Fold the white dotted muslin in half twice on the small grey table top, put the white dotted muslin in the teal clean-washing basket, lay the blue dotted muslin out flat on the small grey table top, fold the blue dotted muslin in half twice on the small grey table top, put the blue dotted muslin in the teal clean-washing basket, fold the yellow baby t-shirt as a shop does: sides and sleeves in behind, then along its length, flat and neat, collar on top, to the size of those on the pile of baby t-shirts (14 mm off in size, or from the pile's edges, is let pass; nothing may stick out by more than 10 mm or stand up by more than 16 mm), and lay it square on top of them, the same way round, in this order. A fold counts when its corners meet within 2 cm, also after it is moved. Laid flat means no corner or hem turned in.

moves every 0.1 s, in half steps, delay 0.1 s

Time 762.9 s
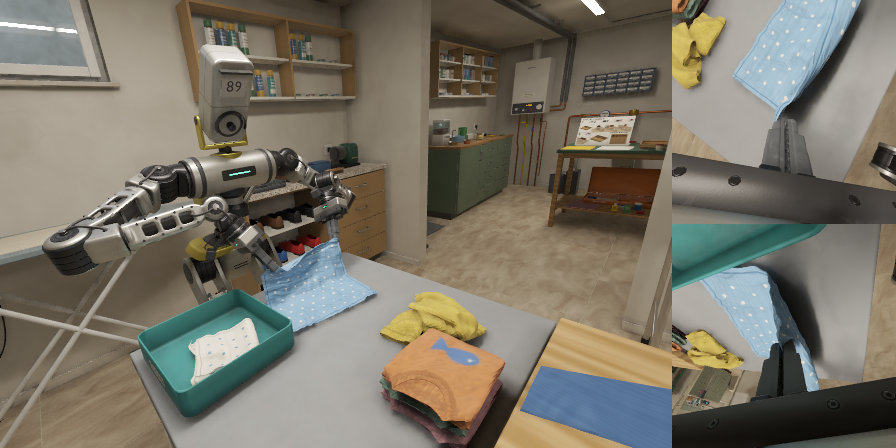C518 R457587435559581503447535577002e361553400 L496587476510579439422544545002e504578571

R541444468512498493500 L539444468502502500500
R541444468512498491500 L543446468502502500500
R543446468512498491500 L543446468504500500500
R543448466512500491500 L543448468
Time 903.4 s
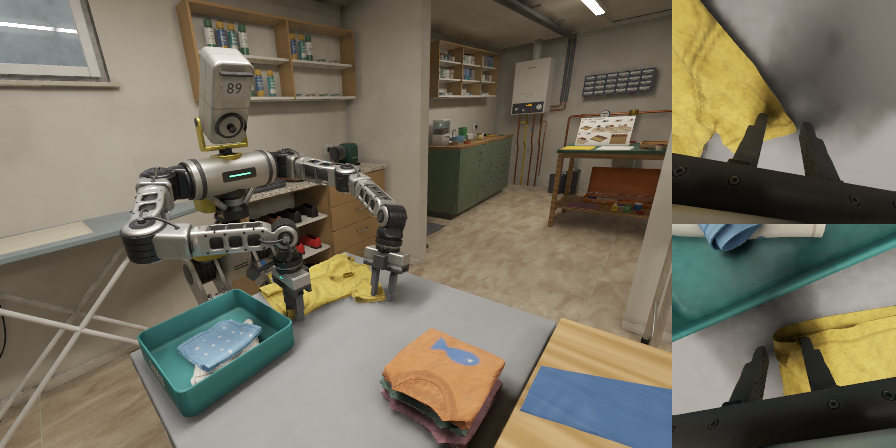C518 R468613416500600500438500579037e398552404 L524614432483597483581504441037e507546507

hold
hold
hold
R502500500500500500496 L498504502500500500496
R500500500500500500491 L496504502500500500492
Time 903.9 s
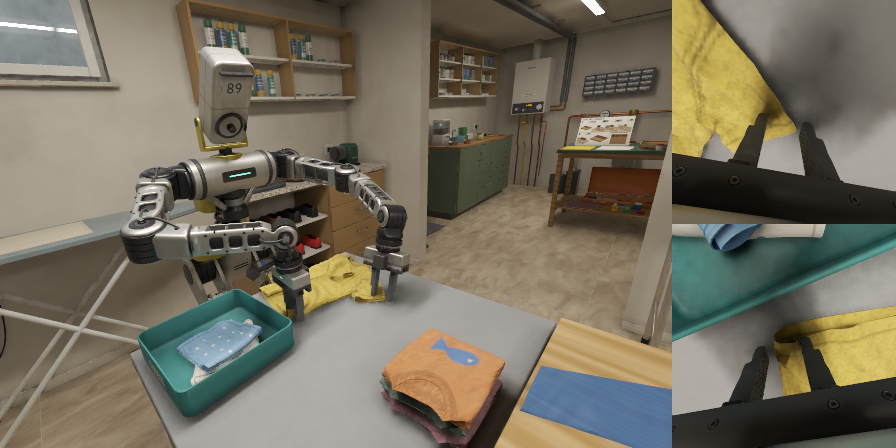C518 R468613416500600500438500579033e398552404 L524614432483597483581504441035e508546507

L496504504
R500500500500500500496 L496504504500500500492
L496504504e504494504
R500500502500500500495 L496504504502502502497
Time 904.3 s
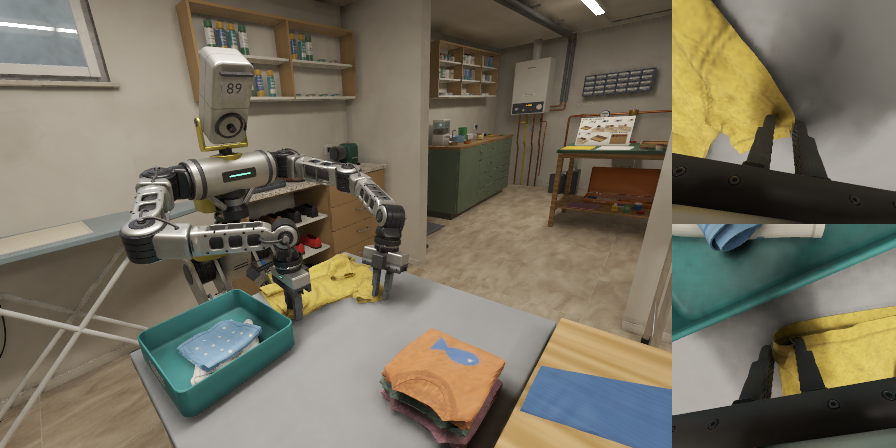C518 R468613416500600500438500579024e397552404 L523614433483597483581504441021e508545508

L494504504
R500502500500500500492 L494504504502500502495
L494504504
R500500500500500500497 L494504504500500500496
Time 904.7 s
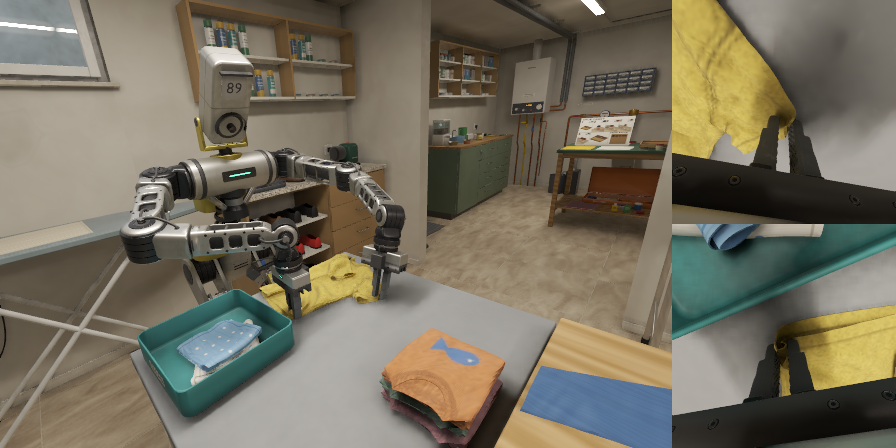C518 R468613417500600500438500579011e397552404 L522614433481597484580506441013e508545508

L494504504
R498500500500500500497 L496504504500500500497
L496504504
R500500500500500500505 L496504504500500500505
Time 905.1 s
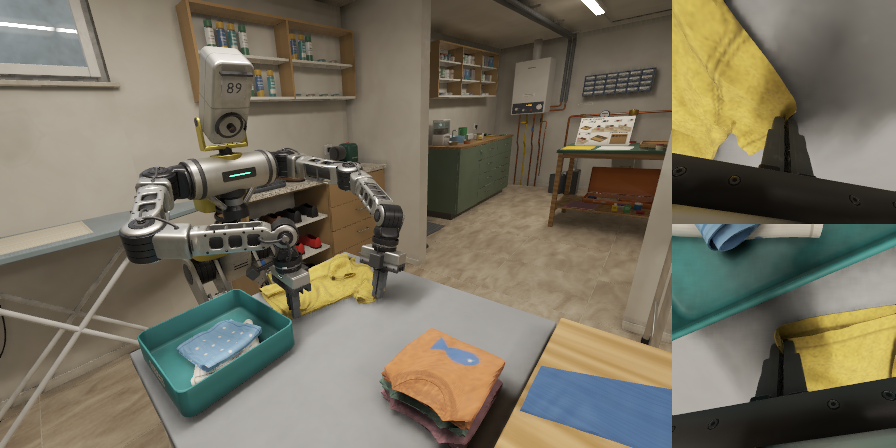C518 R468613417500600500438500579003e397552404 L521614434482597483580505441003e510545510

hold
L498504504502500500497
hold
R500502500500500500495
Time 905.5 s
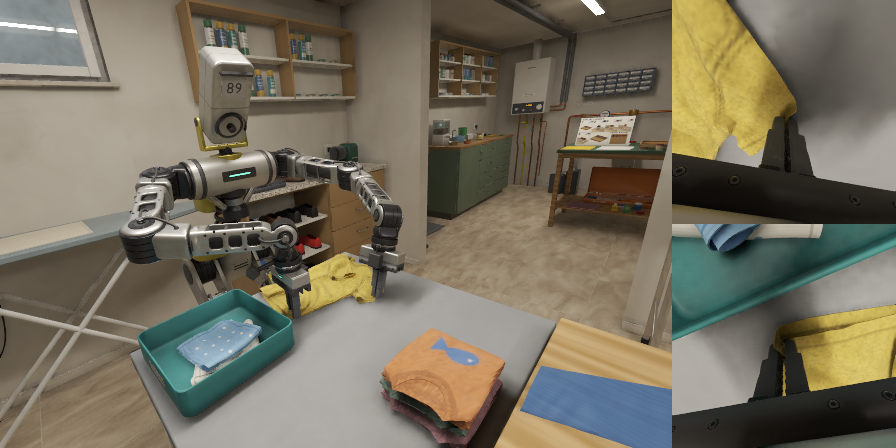C518 R468613417500600500438500579005e397552404 L521614434482597484581505441003e510544510

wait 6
R500500500
hold
hold
R500498502498500498500 L498494502500502498500
R498494502 L496482504498506494500
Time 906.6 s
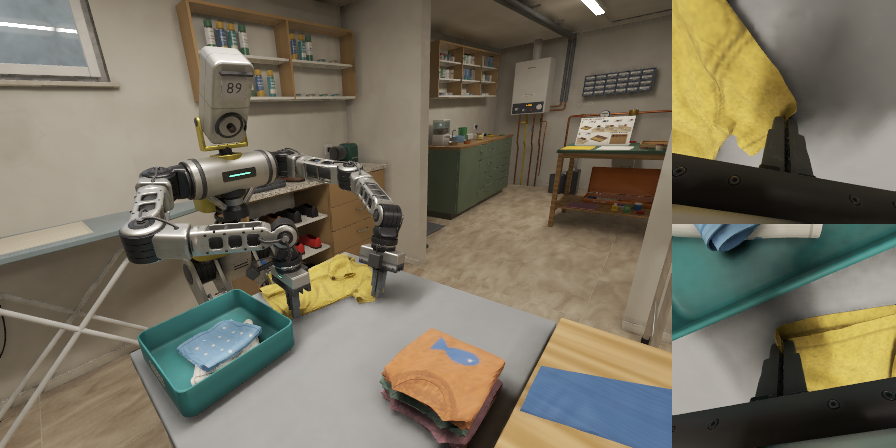C518 R468613417501600499438502579003e397552404 L521613435482597484580504440003e510544511

R498488502496500496500 L494468508496506492500
R496486504494500492500 L491460514496508490500
R496486506494500492500 L485460519496508490500
R494488508494500492500 L481462525496508492500e522462539
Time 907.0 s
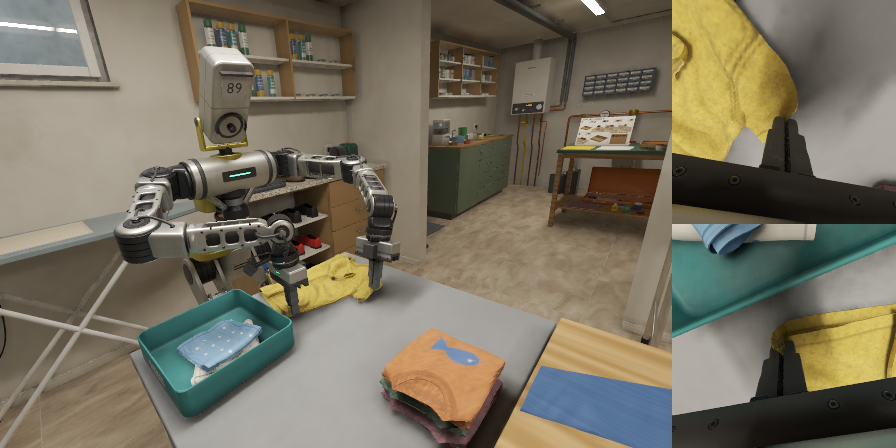C518 R467610418505600495438507578003e395551403 L519606437488597481577497436003e515538517

R492490510494500494500 L477468529496508492500e520466541
R492490510494500494500 L473470531496508492500e518474545
R492492510494500494500 L473474533496508492500e514476543
R490496510494500494500e490500494 L474478535496506492500
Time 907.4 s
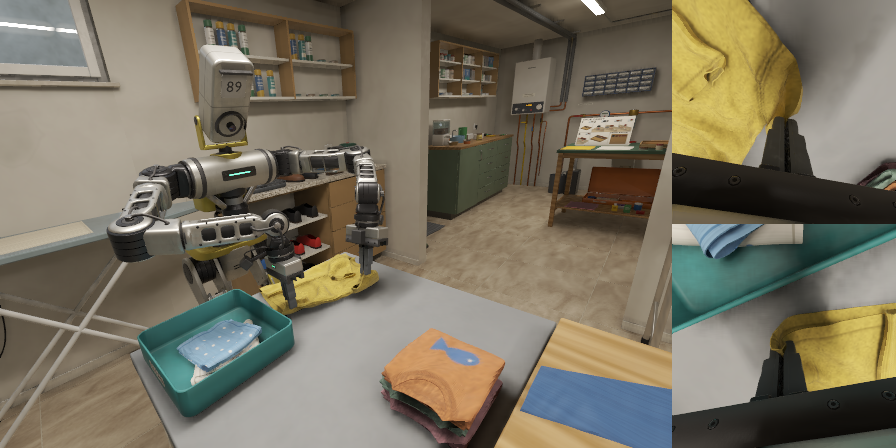C518 R466608420510599490439514578003e392550402 L513599444493597478573490432003e519532526

R490494510494500494500 L472482537496506492500
R492490510494500494500 L472482535494508492500
R491498512494500494500 L470490537496508494500
R490498510494500494500 L470492537496508494500
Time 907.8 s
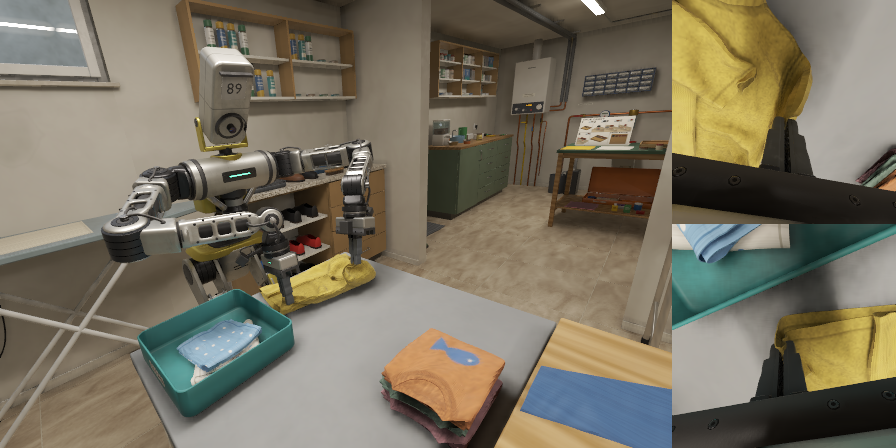C518 R464607422514598486440520577003e390550401 L507596452497597475568484429003e521528535

R491498512494500492500 L470496537494508492500
R491500512494500492500 L470500537494508492500
R491502512494500494500 L470504537494508492500
R489502513494500494500 L470506539494508492500
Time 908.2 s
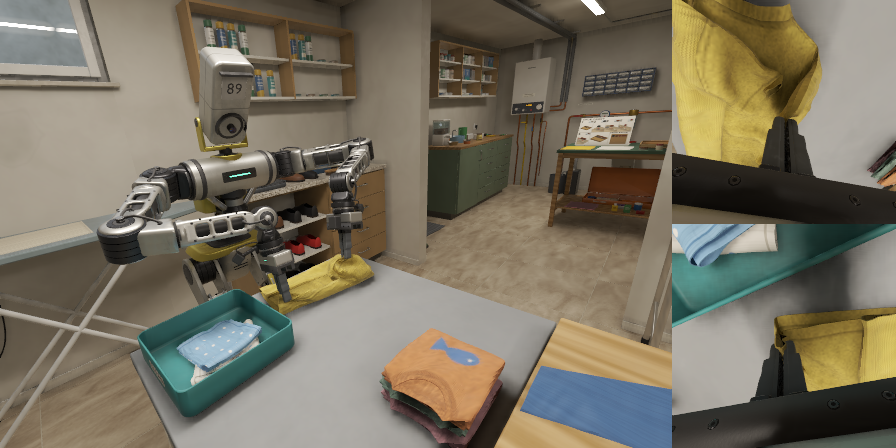C518 R462607425519596481441527576003e388550400 L501595460501595470563476426003e522527543

R491504512494502494500 L470510537494508492500
R490506510494502494500 L470514535494508494500
R490506510494500494500 L472520535496508494500e501504524
R490506510494500494500 L474522535494508492500e499506520
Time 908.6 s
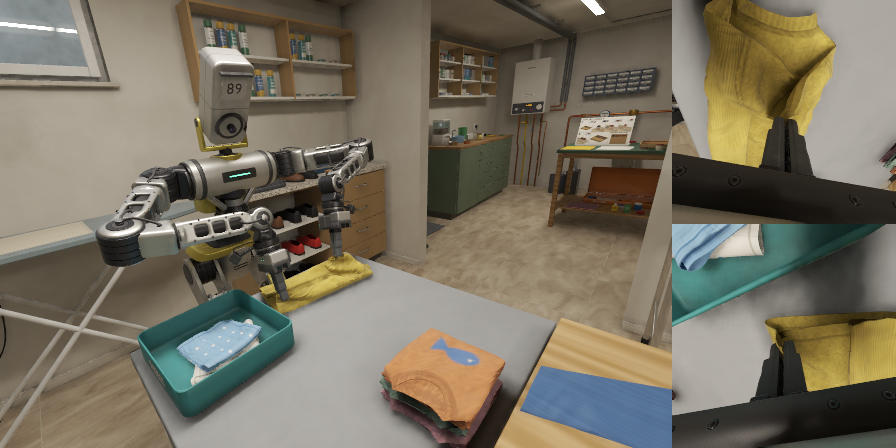C518 R459608428523594476443533575003e387552400 L494599469504594465556469424003e522529550

R492508510494500494500 L475524531494508492500
R492510508492500492500 L477530529492508492500
R494512506492500492500 L481534525492510492500
R496512506494500492500 L485536519492510492500
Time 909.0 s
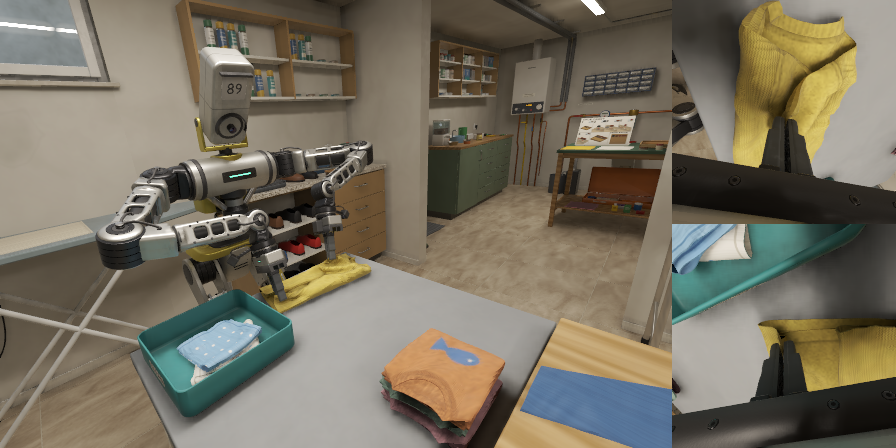C518 R458610429528592471445540573003e386554401 L489604474507591460550462422003e523532554

R498510504494500494500 L491532512492508494500
R498508502496500494500 L494526506494506496500
hold
L500504500500502498500
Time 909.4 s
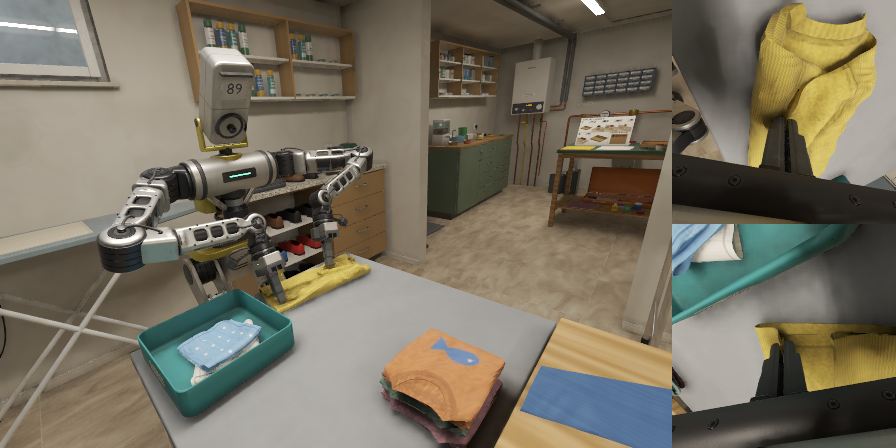C518 R458612430531590469446544572003e386555401 L488610476508589456546457422003e522537556

L500500500
hold
L500500500500500500510
R502500498 L502500498500500500507
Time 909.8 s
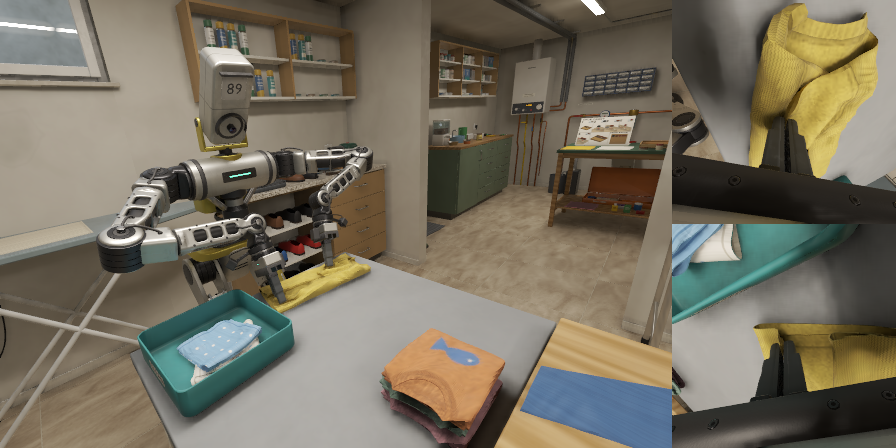C518 R458612430531590469446544572003e386555401 L488610476508589456545457422012e522537556

R504500496498502500500 L502498498500500500504
R504500496 L502496496
R504500496
L494498506
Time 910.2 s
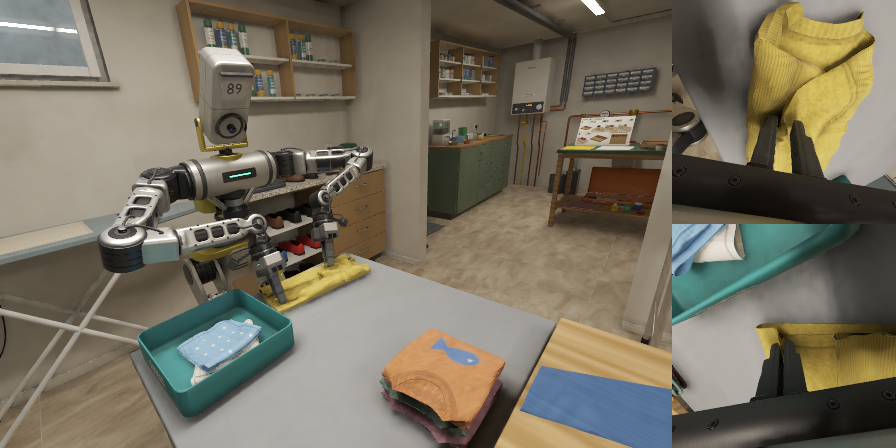C518 R458612429531590468447544572003e386555401 L488609476508589456545457422016e523536556

L487494517
L479484527506496500500
L481474525514494499497
L498472508520494501500
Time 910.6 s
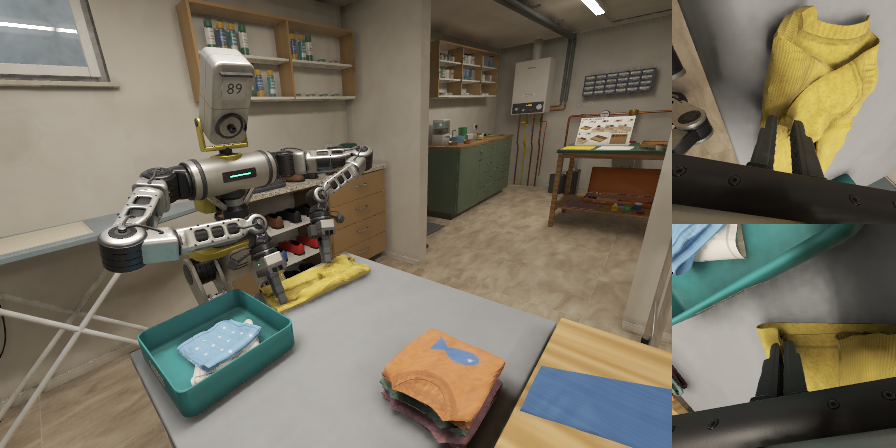C518 R458611429531590468447544572003e386555401 L485606480509591460547460421014e523535556

L520474489522492505500
L531476475520490507500e498462462
L537480468520492507500
L538486464518492505500
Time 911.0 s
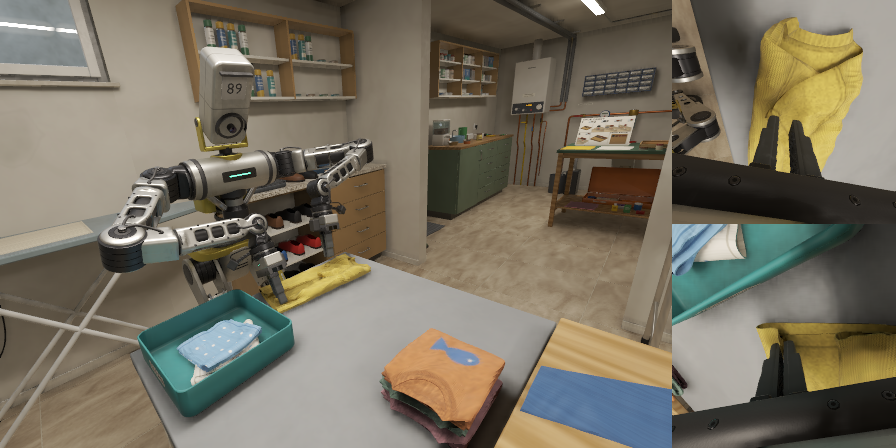C518 R458611429531590468447544572003e386555401 L490601476507597475553475419013e522527548

L538492462518492505496
L538498464518492507500
L538502464518492507493
L536510464518494505500
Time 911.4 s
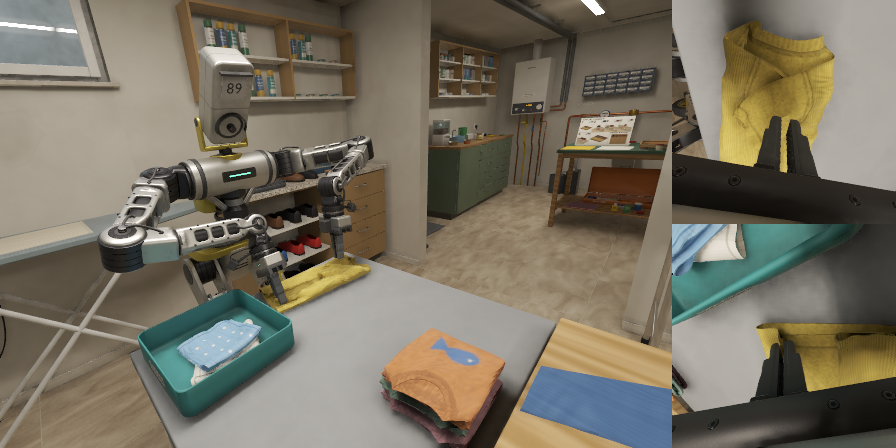C518 R458612429531590468447544572003e386555401 L500600467503600491559491420002e521526539

L534514464516494505495
L533522467512494505500
L529532473508496504500
L517542483506498502500
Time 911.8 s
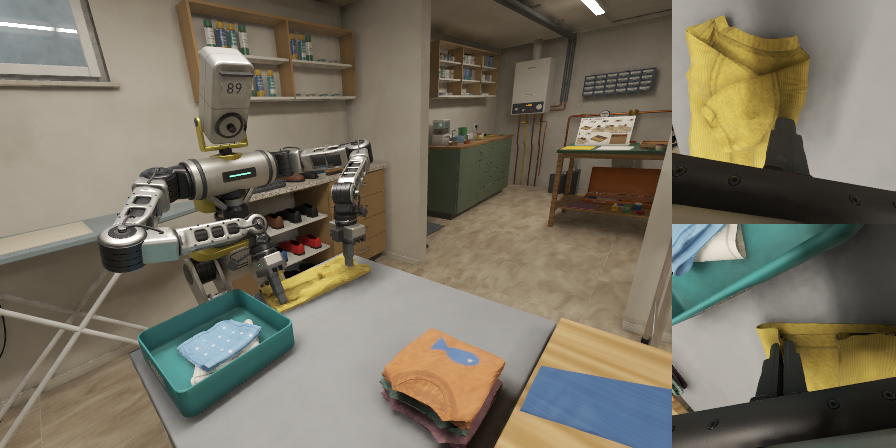C518 R458612429531590468447544572003e386555401 L506606460500600500562500421000e519530529

L508548494e495518482
L502542498
L500532500
L500516500
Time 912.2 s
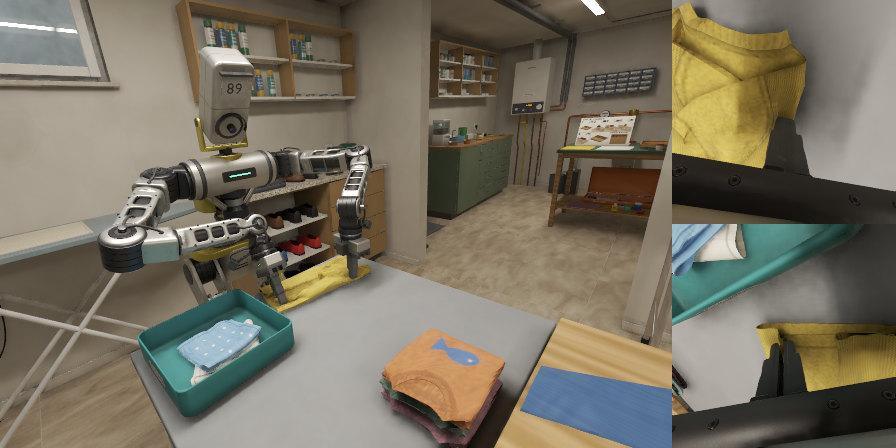C518 R458611429531590468447544572003e386555401 L506614460500600501562501422000e518534526

hold
L500506502
L500504502
L500494502
L500482502
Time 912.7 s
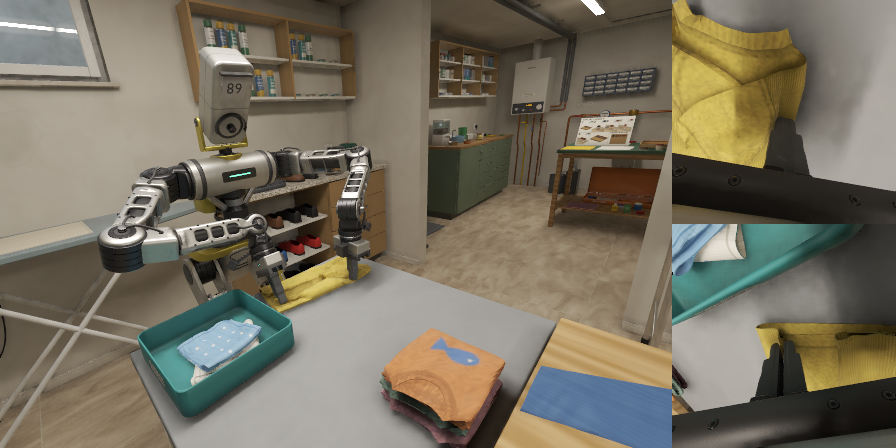C518 R458612429531590468447544572003e386555401 L506613460500600501562501422000e518534526

L498468498
L492460492
L477468483
L467482475
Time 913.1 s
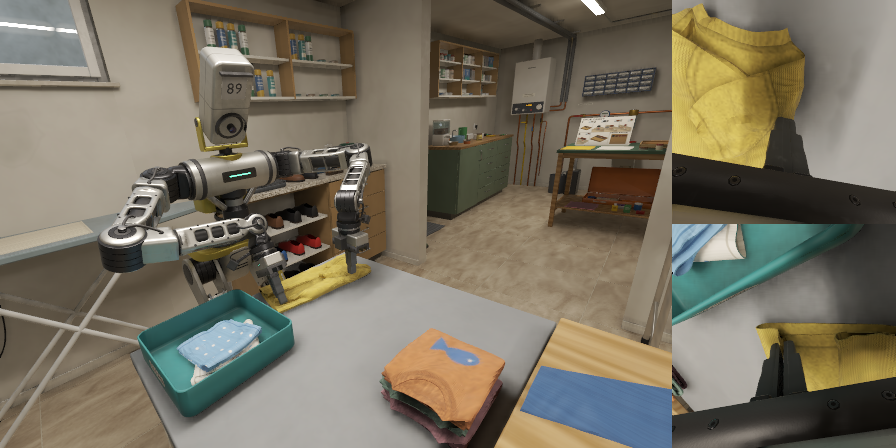C518 R458611429531590468447544572003e386555401 L503606458500600501562501421000e518531526

L477492481
hold
hold
hold
L483496487
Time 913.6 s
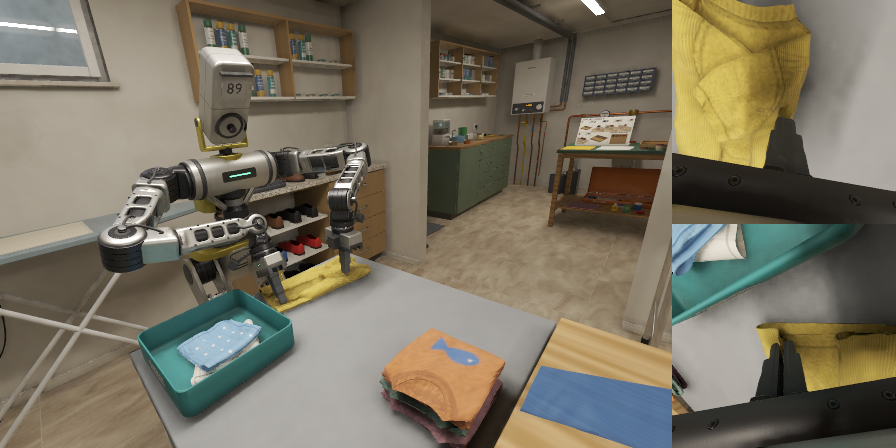C518 R458611429531590468447544572003e386555401 L501605456500600501562501422000e517530523

L465494474e487492471
L456496466
L458498466
L459504468
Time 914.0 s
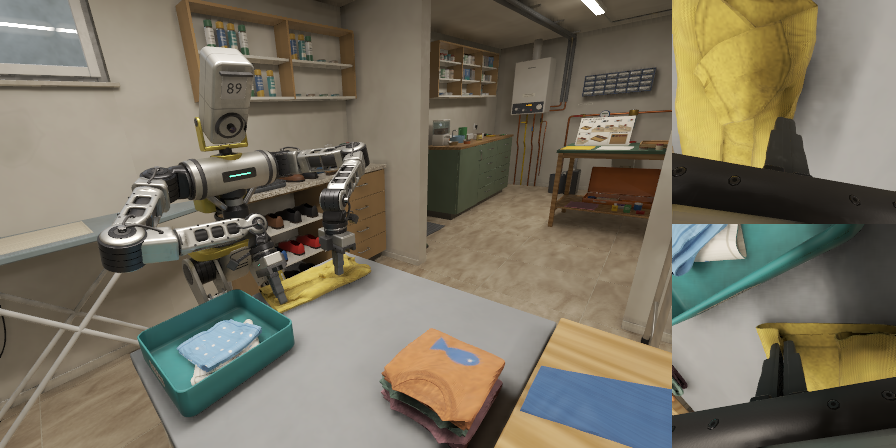C518 R458611429531590468447544572003e386555401 L494604450500600501562501421000e514530515

L461508468
L461512468
L463516470
L473526479
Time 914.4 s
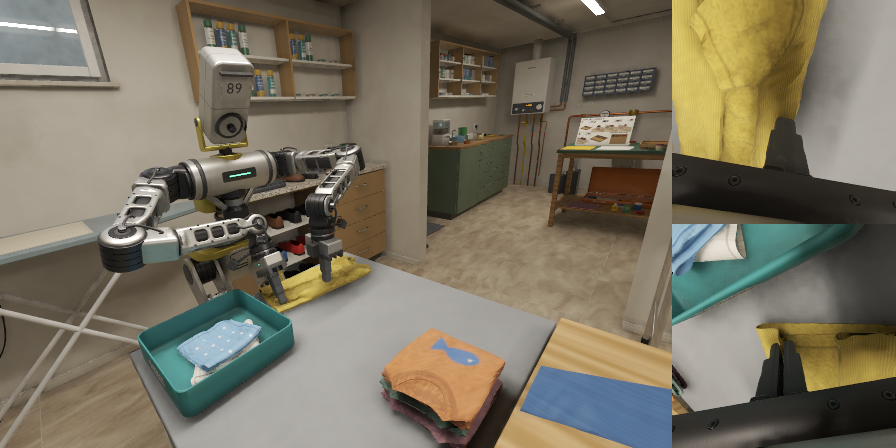C518 R458612429531590468447544572003e386555401 L485606444500600501562501421000e509532507

L487536489e489514486
L496536496
R500500500500500500510 L500528500
R498500500500500500507 L500516500
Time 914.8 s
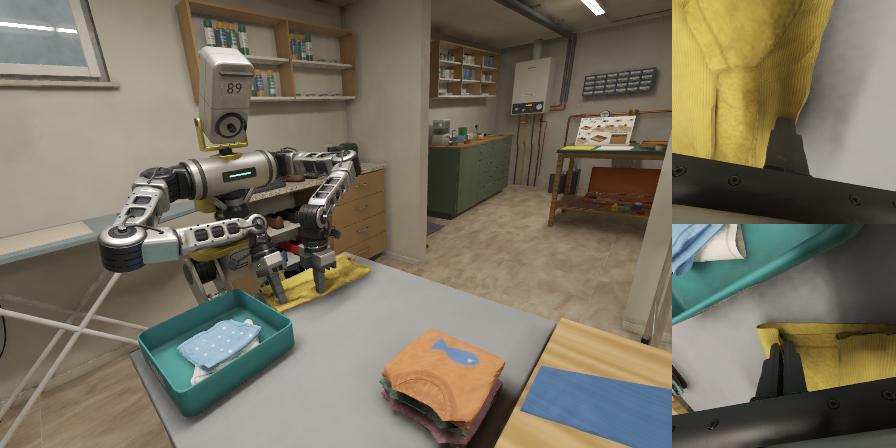C518 R458611429531590468447544572003e386555401 L483613441500600501562501422000e507536505

R498500500500500500513 L500508502
R500500500
R498498502
R494496508
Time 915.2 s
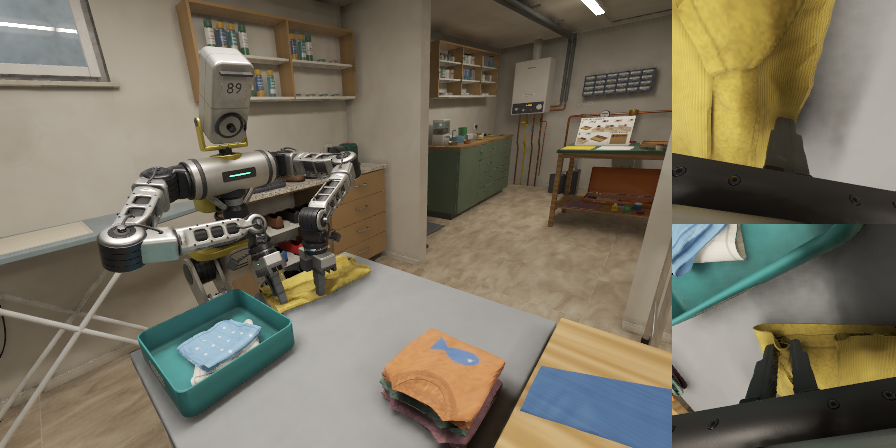C518 R458611429531590468447544572016e386555401 L483614441500600500562500422000e507536505

R491494512
R489486517506498504500
R489476515510498510500
R492474508515500517500
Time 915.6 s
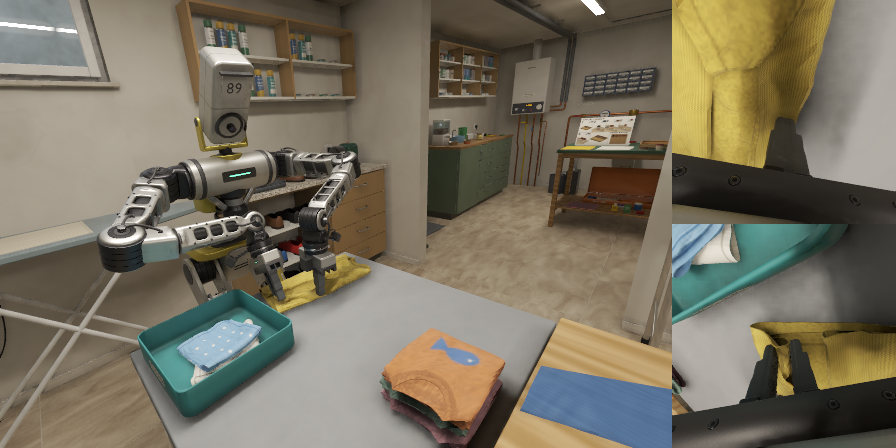C518 R456609432529591471445541573016e386554401 L483614441500600500562500422000e507536505

R496478502519500521494
R505488488521498521500
R511496475521498521487
R515500467519500519500
